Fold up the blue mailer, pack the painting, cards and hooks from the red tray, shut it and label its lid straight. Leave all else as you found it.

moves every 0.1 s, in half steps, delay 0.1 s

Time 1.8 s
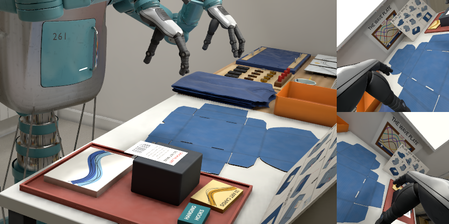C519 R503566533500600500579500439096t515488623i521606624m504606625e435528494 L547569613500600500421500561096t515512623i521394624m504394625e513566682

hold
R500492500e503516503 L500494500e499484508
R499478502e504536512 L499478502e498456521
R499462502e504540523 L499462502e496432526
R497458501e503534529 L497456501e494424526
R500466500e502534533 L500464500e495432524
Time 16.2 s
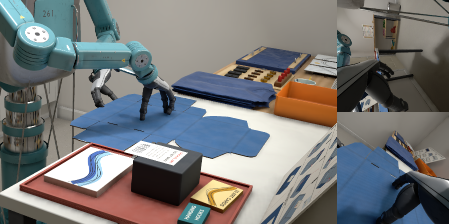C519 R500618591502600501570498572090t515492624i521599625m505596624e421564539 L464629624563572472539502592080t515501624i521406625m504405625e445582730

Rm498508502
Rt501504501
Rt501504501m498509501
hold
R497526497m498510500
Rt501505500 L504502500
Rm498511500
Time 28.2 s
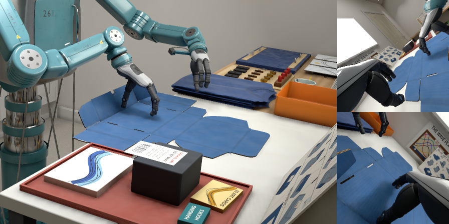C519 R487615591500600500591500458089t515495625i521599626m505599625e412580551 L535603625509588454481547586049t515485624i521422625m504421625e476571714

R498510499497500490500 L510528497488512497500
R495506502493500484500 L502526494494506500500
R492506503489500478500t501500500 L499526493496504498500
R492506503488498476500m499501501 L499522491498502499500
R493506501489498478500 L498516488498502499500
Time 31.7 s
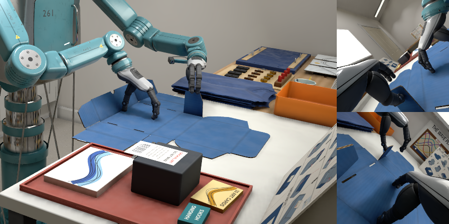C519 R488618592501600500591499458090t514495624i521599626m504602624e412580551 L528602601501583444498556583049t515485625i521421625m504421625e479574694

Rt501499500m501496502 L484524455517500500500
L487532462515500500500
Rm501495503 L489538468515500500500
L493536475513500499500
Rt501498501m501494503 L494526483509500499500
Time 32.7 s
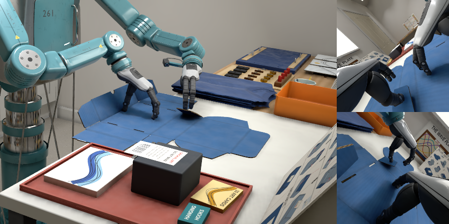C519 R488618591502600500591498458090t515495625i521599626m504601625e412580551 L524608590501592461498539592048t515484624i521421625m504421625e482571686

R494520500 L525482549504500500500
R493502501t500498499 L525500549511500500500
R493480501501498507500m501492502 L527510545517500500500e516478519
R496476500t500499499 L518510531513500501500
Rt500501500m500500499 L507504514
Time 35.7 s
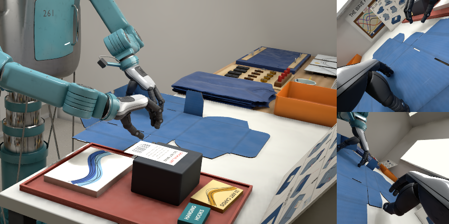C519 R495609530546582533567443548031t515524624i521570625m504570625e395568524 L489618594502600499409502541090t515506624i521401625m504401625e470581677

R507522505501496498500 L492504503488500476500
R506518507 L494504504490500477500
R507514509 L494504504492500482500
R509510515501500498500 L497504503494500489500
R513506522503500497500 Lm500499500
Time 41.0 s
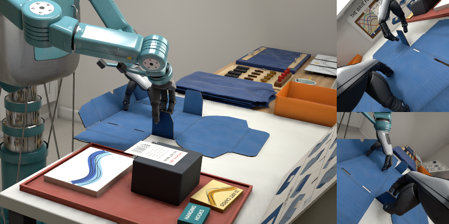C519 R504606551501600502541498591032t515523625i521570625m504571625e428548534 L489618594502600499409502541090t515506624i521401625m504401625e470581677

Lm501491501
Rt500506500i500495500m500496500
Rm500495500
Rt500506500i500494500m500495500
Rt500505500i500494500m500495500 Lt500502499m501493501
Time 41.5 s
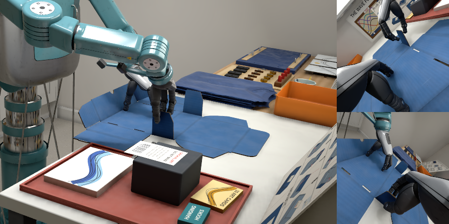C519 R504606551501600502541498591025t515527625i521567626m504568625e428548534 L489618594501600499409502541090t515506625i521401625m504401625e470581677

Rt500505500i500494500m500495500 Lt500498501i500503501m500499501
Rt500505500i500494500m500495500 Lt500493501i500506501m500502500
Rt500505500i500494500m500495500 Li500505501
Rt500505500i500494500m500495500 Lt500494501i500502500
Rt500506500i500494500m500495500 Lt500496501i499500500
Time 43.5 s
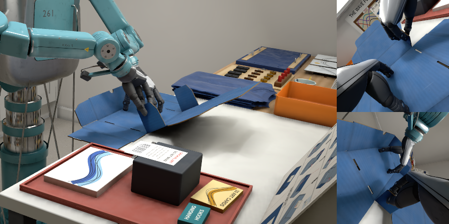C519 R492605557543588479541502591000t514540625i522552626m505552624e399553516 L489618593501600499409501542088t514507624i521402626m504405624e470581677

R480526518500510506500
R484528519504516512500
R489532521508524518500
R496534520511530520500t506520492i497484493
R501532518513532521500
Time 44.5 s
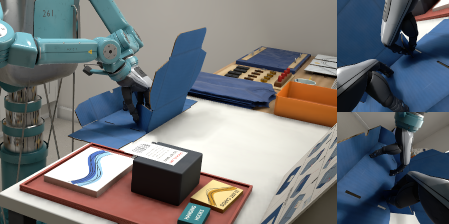C519 R488614565516597482573501569000t515541624i520554626m505553624e402561522 L489618593501600499409501542088t514506624i521402626m504405624e470581677

R507516503511514509500
R504514502506508507500
R502512501
R500510500501500503500i500482493m500498500
hold
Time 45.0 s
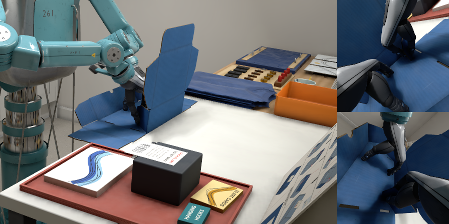C519 R489615566509599488580500560000t516541624i520554626m505553624e403562523 L489618593501600499409501542088t514506624i521402626m504405624e470581677

Rt504518493i500484494
Rt503515494i500486494m500499499
Rt503513495i499487495m499500500
R502512501t502512496i498488495
Ri498489496m500501501
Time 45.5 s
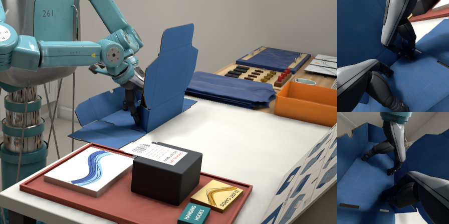C519 R489615566509599489580500560000t517540624i522553626m504553624e403562523 L489618593501600499409501542088t514506624i521402626m504405624e470581677

R502514501501500503500t501511497i500489496
R500516500503500503500t501510497i500490496m501498499
R500518500t501509497m500498499
R503520499505500504500
R503522499504498506500
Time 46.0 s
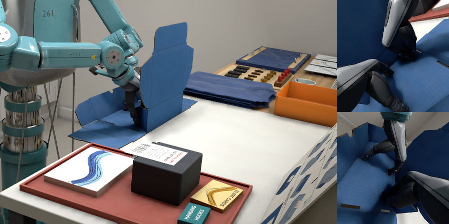C519 R489616566508599490580499560000t517540625i521553626m505553625e403563524 L489618593501600499409501542088t514506624i521402626m504405624e470581677

R501526498504498506500t500510497i499492497
R501526498502500505500
hold
hold
Rt500513495i500492497 L501470507505502504500
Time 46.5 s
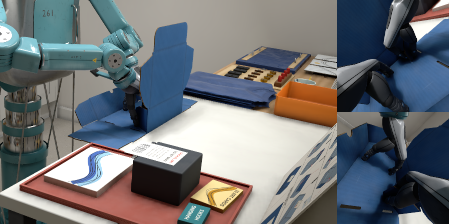C519 R489618567506600493580499560000t516539625i521552626m504552624e404563524 L488618593501600499409501542088t514506624i521402626m504404624e470581677

Rt501521491i499486494m500497498 L500422511503504503500
Rt502528488i499482492m500495497 L500394511t501500500i500499500
R499520497501500498500t502528488 L495404517e527472492
R498522495502500494500i500482492 L497424524498500504500
R498524495505498489500 L501444539494498509500
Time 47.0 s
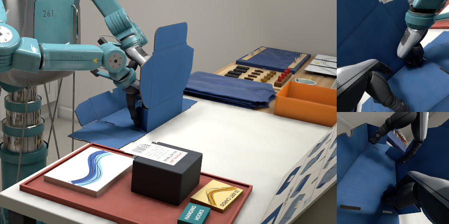C519 R489618567507600494580498560000t516540624i519552625m504551623e403563524 L488601596500600500410500543089t515505624i521401626m504401625e474577676

R496526494507498483500 L512458576485494522500
R495530496509498478500 L525464609475488535500
R495536496511498472500 L532472629467488543500
R495540496512498470500 L532482634465492544500
R497540497508500481500 L527500625467500543500
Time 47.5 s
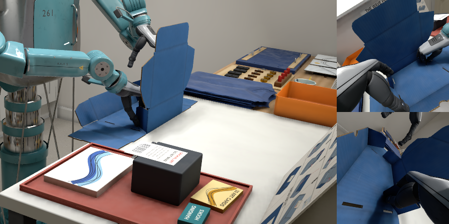C519 R489617566524597502577480560000t516541624i520553626m504552624e395565522 L489589617479596481409487539090t515505624i521401626m504401625e474578698

L523520613469510539500
R503540499 L521544603469518535500
L519560601468522532500
L515568595464522524500
L512570587461516512500e424508538
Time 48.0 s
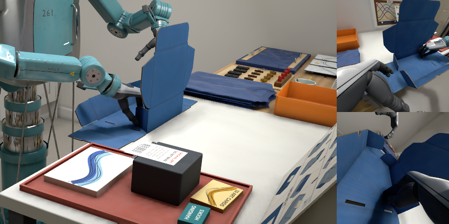C519 R488617566532595504576472559000t516542624i520554626m503553624e391566521 L492594647446574460421472554090t515505624i521401626m504401625e456573735

L498570579454504490500e395530520
Re503504503 L488572573448490468500e363546498
L483578564442478451500e346560459
L483582552440472445500e366566420
L489580528450478458500e425558409
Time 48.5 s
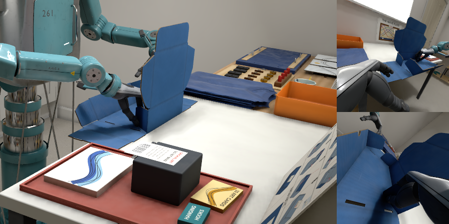C519 R488617566532595504576472559000t516542624i520554626m503553624e392566521 L491612667458558430420512558090t515505624i521401626m504401625e426581736

L494574504461486478500e482544422
L499568487471492492500
L498562478478494502500
L501544472487498505500
L506526468
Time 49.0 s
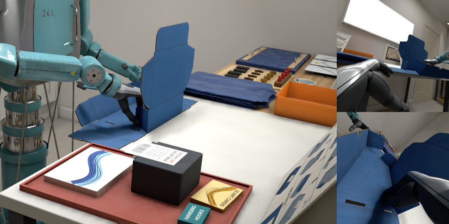C519 R488617566531595504576472559000t516542624i520554626m503553624e392566521 L489629669481536409418545535090t515505624i521401626m504401625e419592717

L512512460
L515508452
L514504465
hold
hold
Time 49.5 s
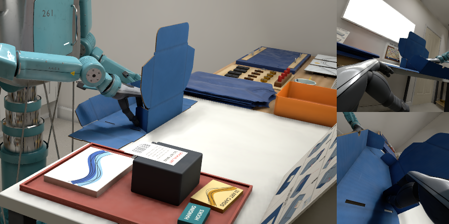C519 R488617566532595504576472559000t516542624i520554626m503553624e392566521 L491633660480534408417544535090t515505624i521401626m504401625e422594711

hold
hold
hold
L507504499
hold
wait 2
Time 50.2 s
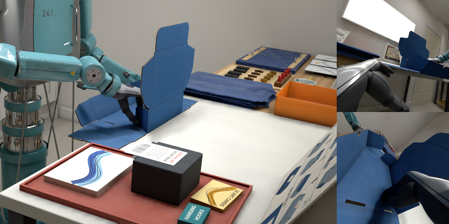C519 R488617566531595504576472559000t516542624i520554626m503553624e392566521 L492633660480534408417544535090t515505624i521401626m504401625e423595711

Le503496514
Le509488536
L503502499500500500500e515482549
Le518478551
Le522478548
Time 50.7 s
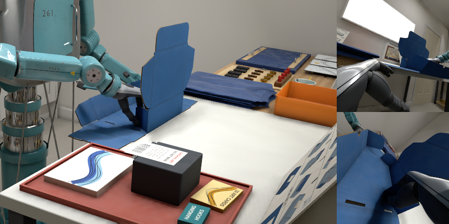C519 R488617566532595504576472559000t516542624i520554626m503553624e392566521 L492633660480534408417544535090t515505624i521401626m504401625e424592718

Le525476545
Le529476540
L505496498
L505482498
L503468497
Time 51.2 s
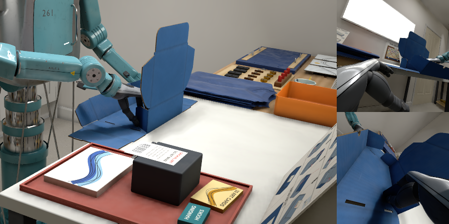C519 R488617566531595504576472559000t516542624i520554626m503553624e392566521 L492632660480534408417544535090t515505624i521401626m504401625e430587728

L503460497e477494514
L505454498e476496512
L506450496504504502500e481492514
L507444492509510499500
L508436486519518497500
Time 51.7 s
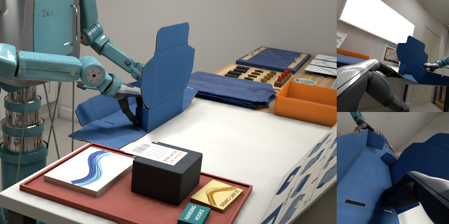C519 R488617566532595504576472559000t516542624i520554626m503553624e392566521 L492620659478536409418543537089t515505624i521401626m504401625e425584732

L503436476517516494500i501499499
L496442466507506494500
L488458450487486490500
L480476433466466484500i501497499
L474488425460454477500i501497500
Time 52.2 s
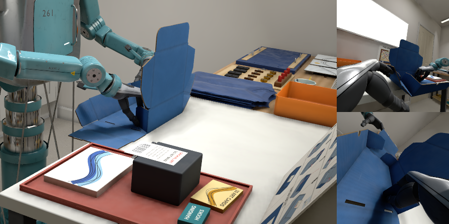C519 R488617566531595504576472559000t516542624i520554626m503553624e392566521 L491606651480540411421548539089t515505624i521402625m504401625e426579739

L474492427470454473500e380554369
L473492435486460471500e401526387
L471494443497464471500e412508397
L470496451503468476500e425496413
L476494462504478484500i501501500e450492447
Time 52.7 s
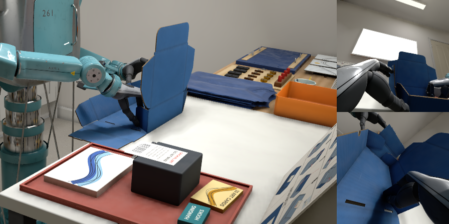C519 R488617566532595504576472559000t516542624i520554626m503553624e392566521 L485602634523523406430572500091t515505624i521398625m504401625e398591708

L492492471505490493500i501502500e482496482
L515488474504500500500e513506505
L530486473505506504500i500501500e537512520
L536486476506508507500i500501501e553514530
L532488479506510507500
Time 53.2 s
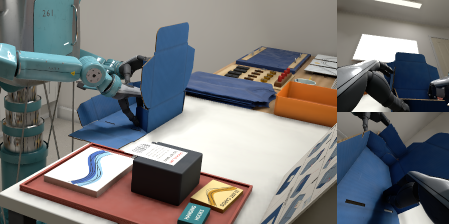C519 R488617566532595504576472559000t516542624i520554626m503553624e392566521 L485599627530525408433574499090t515506624i522400625m504401625e395591703

L523492481509514506500
L513496484510522502500
L509500484510530497500
L509502484509534495500t500498501
L508500486509536495500
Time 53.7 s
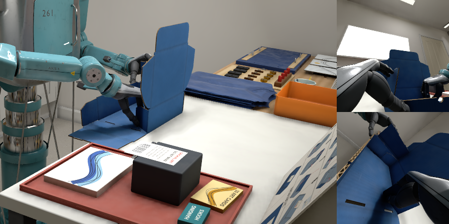C519 R488617566532595504576472559000t516542624i520554626m503553624e392566521 L489597623511533406433572518091t515507624i521401626m504401625e412592715

L506502490509530495500
Li500500499
Lt499497500
hold
Lt498497500
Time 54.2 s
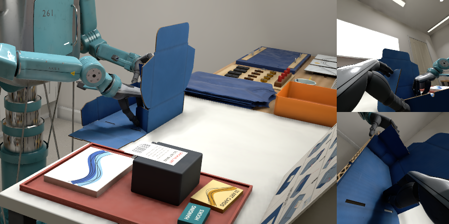C519 R488617566532595504576472559000t516542624i520554626m503553624e392566521 L488597622496537407440573532090t516506624i521401625m504401625e426591721

hold
Lt498498501i501501501
L506502491506508502500
L508504481516524509500t498498501
L511506474527534513500t498497500
L511508474532534511500
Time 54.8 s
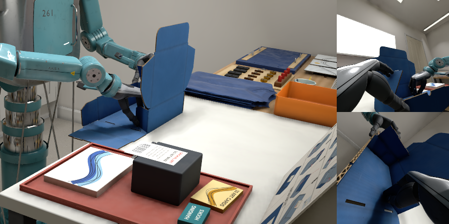C519 R488617566532595504576472559000t516542624i520554626m503553624e392566521 L488598620485543411441568543091t515507625i521401626m504401625e433589724

L512512477537526509500
L508514480541518506500m501500500
L509516482542510504500i500499500
L507516488536502502500
L506514491532498502500e569434494
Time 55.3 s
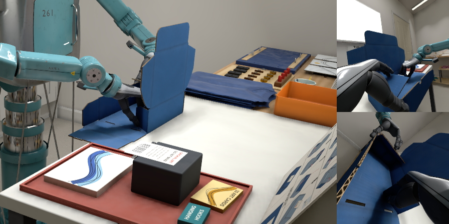C519 R488617566532595504576472559000t516542624i520554626m503553624e392566521 L489601616468568434447545572089t515505624i522401626m505400625e465570730

L501514492529498503500t499499500m499500501e538468487
L505514489532500502500m498501501
L505512487537500500500t499500500
L500508496532508496500
L489504511523522490500m499501500
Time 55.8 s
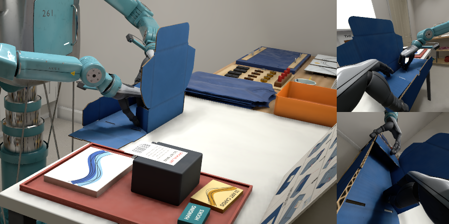C519 R488617566532595504576472559000t516542624i520554626m503553624e392566521 L489604615468584455446523581090t514505624i522400626m504400626e476562727

L480504522514536486500t500500501
L481504527509548484500t501501500
L494504519506552481500
L512504507505550476500m500503500
L522504498505548472500
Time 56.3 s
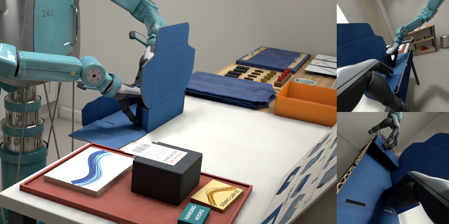C519 R488617566532595504576472559000t516542624i520554626m503553624e392566521 L485604621470592476483520597091t515505625i522400626m504400625e481556725

L528504494505548465500
L525502493504536474500
L516502493503518488500
hold
hold
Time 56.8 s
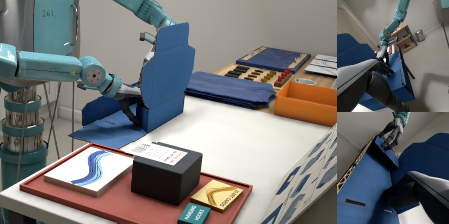C519 R488617566532595504576472559000t516542624i520554626m503553624e392566521 L490604621484598486516517597090t515506624i522400626m504402625e485556718

L506504496499500497500m500502501
L510504487492508488500t500494500i499505500m500507500
L513506479485516479500t500488500i499511500m500512500
L514506482485518483500t500489500i500511500m500511500
L512506487490516494500t500490500i500510500m500510500
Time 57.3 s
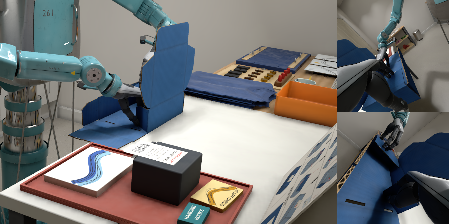C519 R488617566532595504576472559000t516542624i520554626m503553624e392566521 L492605618493598480525522594073t515497625i521409626m504410625e485557718

L506504490496512500500t500496500i500503500m500505500
L505504489497508503500t500497500i500503500m500505500
Lt500497500i500503500
L504504495499502502500
Lt500496500m500502500
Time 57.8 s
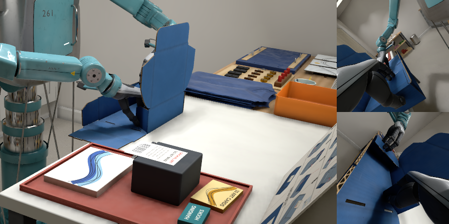C519 R488617566532595504576472559000t516542624i520554626m503553624e392566521 L492605616491597476533526591058t515490625i521417626m504417625e485558715

Lt501486499i500507499m500505499
Lt502477497i500512499m500508499
L504510495508500497500t502471494i500516498m500510498
L506522491518502492500t502471494i500512498m500509498
L505530487523504490500t502467491i499516496m500513498
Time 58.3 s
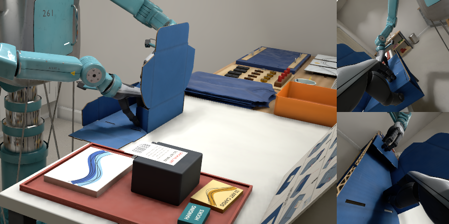C519 R488617566532595504576472559000t516542624i520554626m503553624e392566521 L493606617493598480534522592040t516482624i521429625m505426624e485558715

L506532485522504494500t501468491i499515496m500511498
L506534485517504496500
L503530486510506496500t501472492i500507498
L503526488506506496500m500502500
L504524491505504498500t501475492
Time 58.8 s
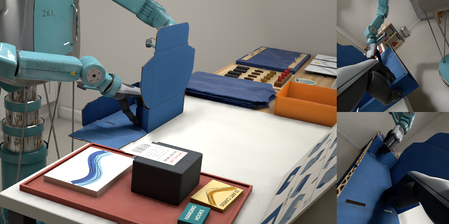C519 R488617566532595504576472559000t516542624i520554626m503553624e392566521 L495610617499600496538504592020t517474623i520441622m505437622e489557708

L503522493504502500500
L503520493503502499500
L503520493502504501500
L504522495502502501500i500503499
L504522495502502501500
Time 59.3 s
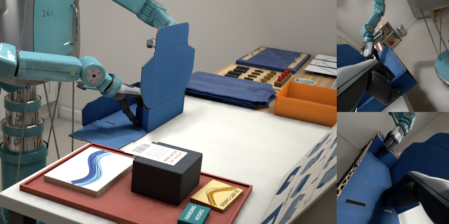C519 R488617566532595504576472559000t516542624i520554626m503553624e392566521 L495612618500600499540501591017t518470622i521440622m505438622e489556707

L505522498
hold
Lt500474492i500510498m500506499
Li500511498m500508499
hold
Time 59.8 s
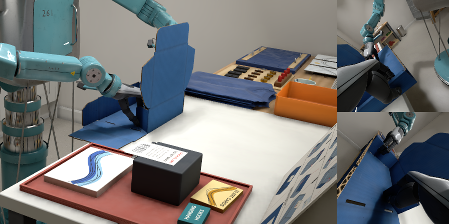C519 R488617566532595504576472559000t516542624i520554626m503553624e392566521 L496612618500600499541501591016t518469622i521439622m505437623e489556706

L503522497503500499500
L503524497
hold
L505524498499500502500
L504522500491500505500
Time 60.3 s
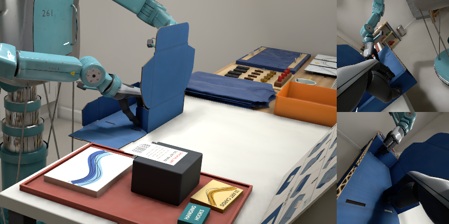C519 R488617566532595504576472559000t516542624i520554626m503553624e392566521 L496611618500600500541500591016t518469623i521440623m505438624e489556706

L506522500483500510500
L506522502478500513500
L506520502475500514500e482520523
L506520502472500515500e478522521
L506518500471498514500
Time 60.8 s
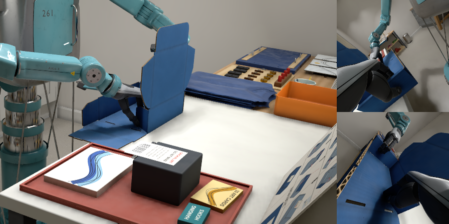C519 R488617566532595504576472559000t516542624i520554626m503553624e392566521 L496611619492598482541520589015t519467622i522438624m504437625e486559711

L503518497481498510500
hold
hold
L500516489510500496500t500484494i499511496m500507497
L499518487521500491500t500494498i500504499m500502499
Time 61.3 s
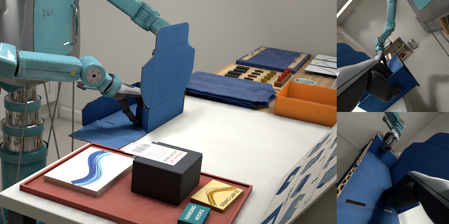C519 R488617566532595504576472559000t516542624i520554626m503553624e392566521 L496611620487595471539531587014t519465622i522437624m504436625e483562714

L497518486526500489500t500501500i500499500m500499500
L497520486527500487500t500501500i500498500
L498518488527500487500i500498500m500498500
L499510491526500489500t500499499i500498500m500497500
L500506494518500492500i500498500
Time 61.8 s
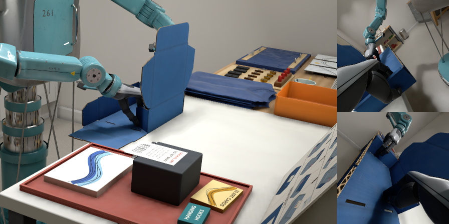C519 R488617566532595504576472559000t516542624i520554626m503553624e392566521 L496614618498600495541506591022t519470622i522434624m504433625e488557709

hold
hold
Lt500496499
Lt497504502i499498501
Lt498496501i499503500m500503499
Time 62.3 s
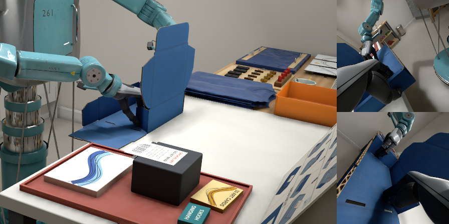C519 R488617566532595504576472559000t516542624i520554626m503553624e392566521 L496614618501600500541499591025t518471622i522432624m504431625e489556706

Lt500485497i499511498m500507498
Lt502473490i499518494m500510496
L503504497t502474490m500509497
Lt502473489i500517494m500510497
Li500516495
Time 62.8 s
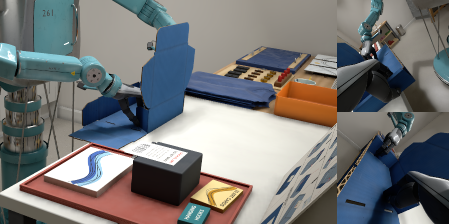C519 R488617566532595504576472559000t516542624i520554626m503553624e392566521 L496614619500600501541499591018t516469623i520436624m504435624e489556706

hold
Li499513496
hold
L503502493497500501500
L502500494489500506500m500504499
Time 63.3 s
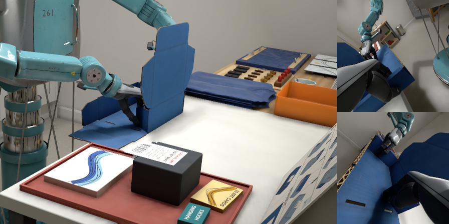C519 R488617566532595504576472559000t516542624i520554626m503553624e392566521 L496614619501600501541499591012t516467622i521441624m504439623e489556706

L503500497478500511500
L503500497473500513500
L504498495473500513500m501504498
L504498495471500514500m501505498
L504498495471500514500
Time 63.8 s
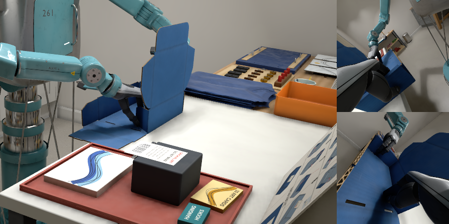C519 R488617566532595504576472559000t516542624i520554626m503553624e392566521 L496614620492598482540519589009t516465622i520441624m504440624e486559711

L502498494478500511500t502478491i500510495m500504498
hold
Lt502480492
hold
Li499508497
L499500487505500498500e511490494
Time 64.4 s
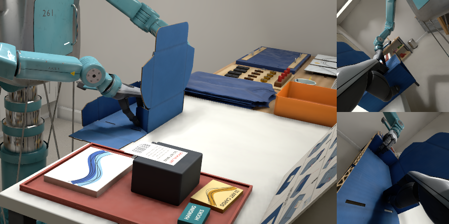C519 R488617566532595504576472559000t516542624i520554626m503553625e392565521 L496614620487595471539532587005t517462621i521443622m505441623e483563714

L498502484516500492500m500503498
L499502482524500488500
L497502481529500488500
L497504481529500486500
L497506481529500486500i500506497
